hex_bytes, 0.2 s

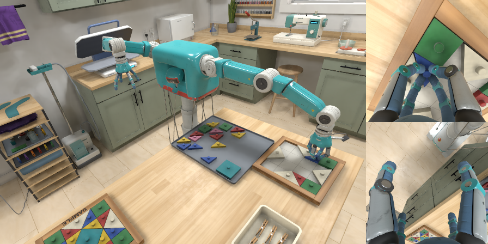R -365 469 1129, 0 100 0, 68 0 -73, 126, tips 0 -73 123, 72 0 123, 0 72 123, -72 0 123. L 540 727 716, 2 100 -2, 52 -3 -86, 13, tips 0 13 123, 14 0 123, 0 -13 123, -13 0 124. Base. Camera 766, -5 56 83, 100 10 0

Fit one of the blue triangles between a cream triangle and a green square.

8008008008008008000008008008008008008008008008008008008007F87F377B800800800D968008228028298008038007D68037D6800803800800800
